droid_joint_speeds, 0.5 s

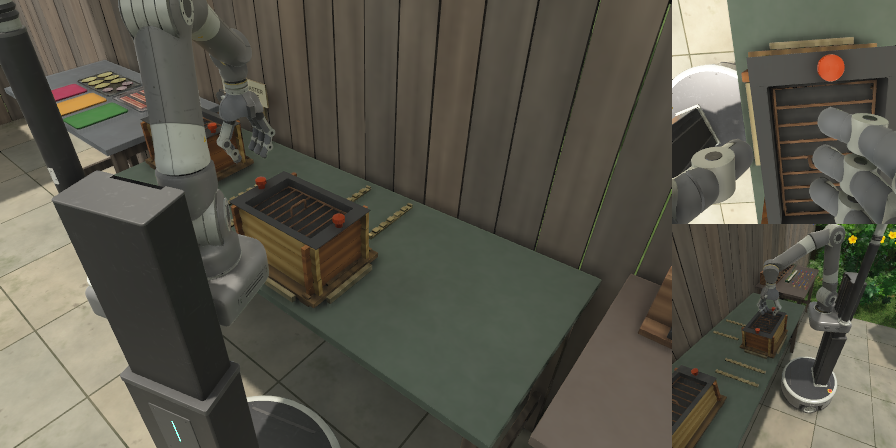R joints -31 5 -12 118 -17 67 26, 458 144 378, 0 0 -100, 91 -42 0, 45, tips 0 -36 175, 30 33 178, 0 33 178, -30 33 178. Torso joints 827. Base. Camera -545 -602 1016, 72 35 -59, 41 -91 -4

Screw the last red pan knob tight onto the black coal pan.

done
